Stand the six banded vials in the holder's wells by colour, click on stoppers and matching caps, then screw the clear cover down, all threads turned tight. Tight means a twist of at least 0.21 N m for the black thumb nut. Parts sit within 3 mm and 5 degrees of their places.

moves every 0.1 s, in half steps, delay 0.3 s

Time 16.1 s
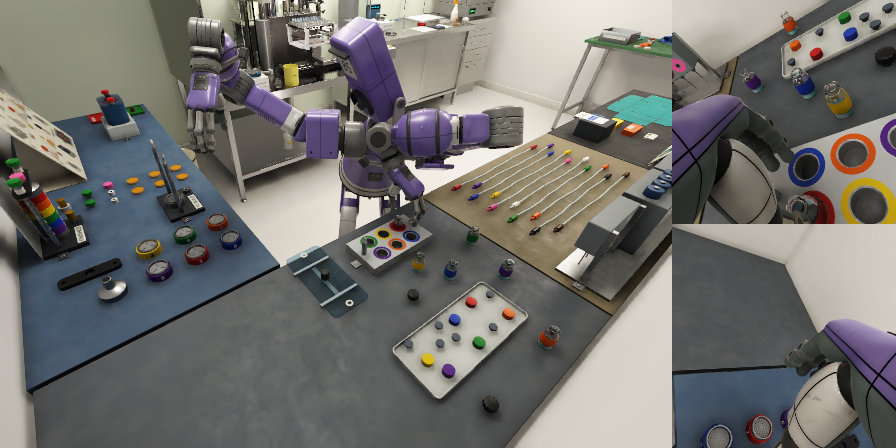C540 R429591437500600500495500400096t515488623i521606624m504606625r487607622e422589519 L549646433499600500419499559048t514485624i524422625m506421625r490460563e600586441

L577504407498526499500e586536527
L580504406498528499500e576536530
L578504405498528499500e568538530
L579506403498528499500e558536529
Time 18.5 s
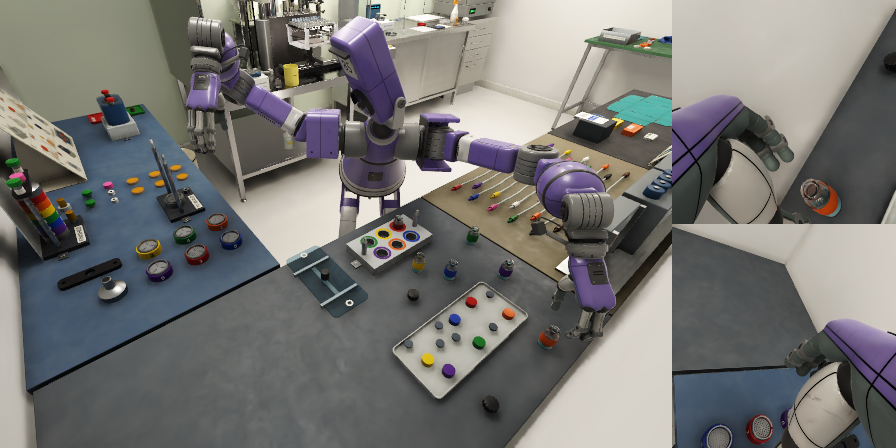C540 R430591437500600500495500400096t515488623i521606624m504606625r487607622e422589519 L618647349500600500491500600047t515484624i524422625m506422625r490460566e632613445

L496532499t500501500i501501500m500501500r500500501
L498516499t500495499i500502500m500502500r500500499
L500506500t500502500i500499500r500500501
hold
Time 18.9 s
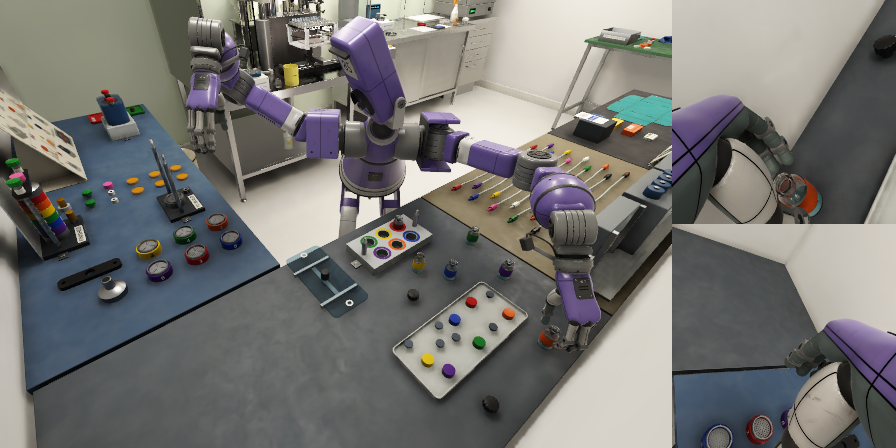C540 R430591437500600500495500400096t515488623i521606624m504606625r487607622e422589519 L616657348500600499491501600038t515479624i524426625m506425625r490460566e633618444

hold
Lt500498500i500502500m500502500
L501502503500498500500t500492500i500508500m500508500
Li500508500
Lt500495499i500502500m500502499r500500499
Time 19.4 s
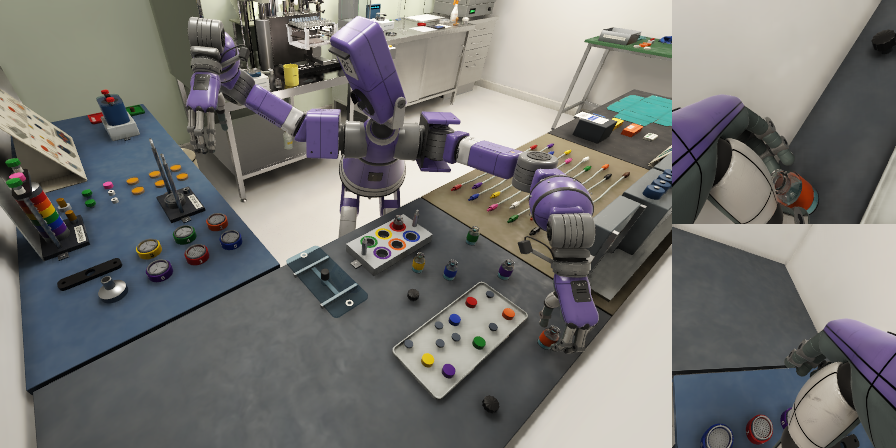C540 R430591437500600500495500400096t515488623i521606624m504606625r487607622e422589519 L616658348500600499491501600039t515480624i524425625m506426625r490460566e633618444

Lt499500500i500501500m500501500
Lt500501500i500502500m501500500
L500496500t500494499i500504499m500504499
L494476505t501487497i499506499m500507498r500500497
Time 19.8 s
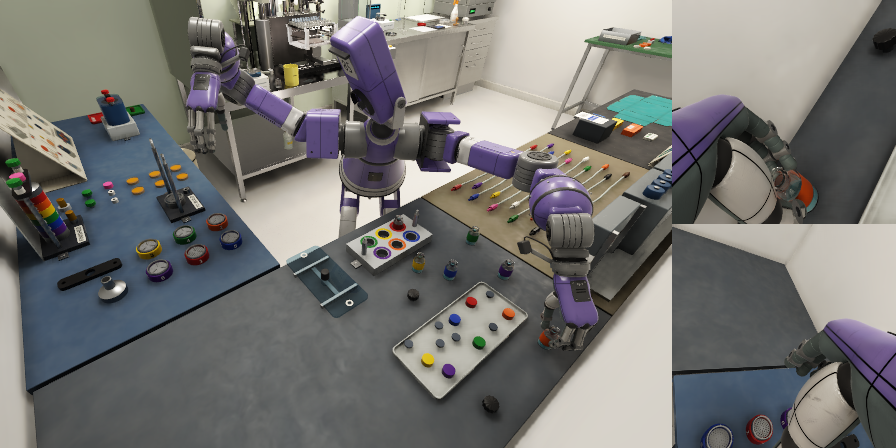C540 R430591437500600500495500400096t515488623i521606624m504606625r487607622e422589519 L616658348500600499490501599027t515473624i524431625m506432625r490460566e634618445

Re500502500 L486456512t502482495i499508498m499508497e500474506
L464448535500504500500r500500497
L440452559500508500500i499509497m500509497r500500497
L421464578500510500500
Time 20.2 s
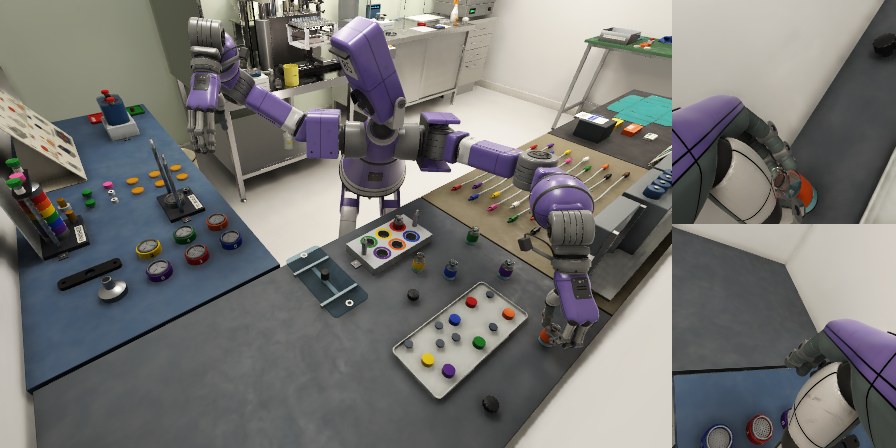C540 R430591436500600500495500400096t515488623i521606624m504606625r487607622e422589519 L615655349500600499490501599023t515472624i524434625m506434625r490460564e634618445

L412476586502510501500i499509498r500500497
L409482589502510501500t501483495i499508498r500499497e516480522
L407482590502510501500
L407482590502510501500
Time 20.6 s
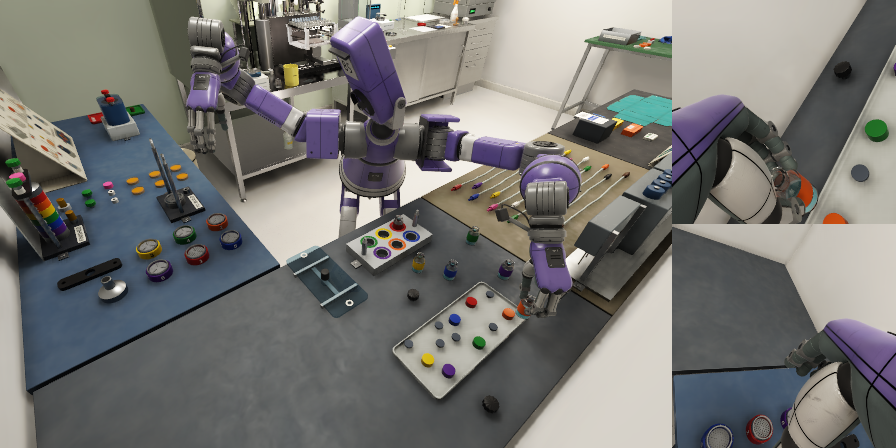C540 R430591437500600500495500400096t515488623i521606624m504606625r487607622e422589518 L602646362500600499495501600022t515472624i524434625m506434625r490460560e638613450

L407484588502510501500r500499498
L405482588502510501500
L407482588502510501500e478470491
L407482588502510501500e471480480
